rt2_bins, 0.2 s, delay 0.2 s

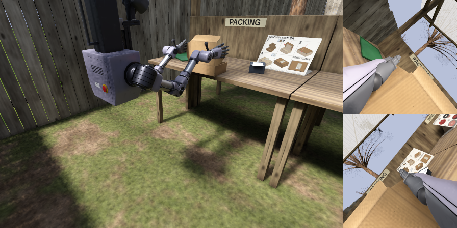R 816 -116 1068, 70 72 0, 72 -70 1, 29, tips 56 104 74, 30 143 98, 5 154 101, -20 146 96, -44 121 87. L 817 112 1067, 70 -71 -1, -71 -70 -1, 30, tips 56 -104 74, 30 -144 96, 5 -154 101, -20 -147 95, -45 -124 83. Base. Camera -504 -933 1332, 62 62 -48, 69 -72 -3

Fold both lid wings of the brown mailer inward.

0 126 139 127 129 128 157 179 128 128 128 128 128 128 128 127 129 128 128 128 128 128 128 126 117 128 127 129 98 177 128 128 128 128 128 128 128 128 129 128 129 129 128 128 128 128 128 128
